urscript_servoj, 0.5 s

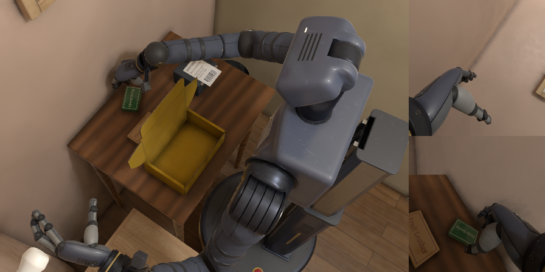R joints 46 19 -51 88 30 -71 27, 612 -47 81, 1 0 -100, 93 37 1, 53, tips 15 0 125, 15 93 125, 6 44 74, -10 41 66, -21 39 59. L joints 4 19 58 132 75 -62 42, 423 423 416, 77 -63 -5, -60 -70 -39, 96, tips 15 12 123, 21 -106 124, 4 -106 125, -13 -107 122, -28 -104 102. Torso joints 719. Base. Camera 89 489 1264, 17 -38 -91, -89 -46 3
servoj([0.8062, 0.3295, -0.8904, 1.5351, 0.5198, -1.2463, 0.4787]) # right
rq_move(113) # right
set_thumb([0.015, 0.000, 0.125]) # right
set_index([0.015, 0.093, 0.125]) # right
set_middle([0.006, 0.044, 0.074]) # right
set_ring([-0.010, 0.041, 0.066]) # right
set_little([-0.021, 0.039, 0.059]) # right
servoj([0.0687, 0.3250, 1.0079, 2.3121, 1.3154, -1.0870, 0.7407]) # left
rq_move(0) # left
set_thumb([0.015, 0.012, 0.123]) # left
set_index([0.021, -0.106, 0.124]) # left
set_middle([0.004, -0.106, 0.125]) # left
set_ring([-0.013, -0.107, 0.122]) # left
set_little([-0.028, -0.104, 0.102]) # left
set_torso([0.719])
set_base([0.000, 0.000, 0.0000])

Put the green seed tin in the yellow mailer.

servoj([0.7309, 0.3078, -0.9154, 1.4225, 0.4628, -1.0972, 0.4598]) # right
rq_move(133) # right
set_thumb([0.015, 0.004, 0.125]) # right
set_index([0.015, 0.087, 0.125]) # right
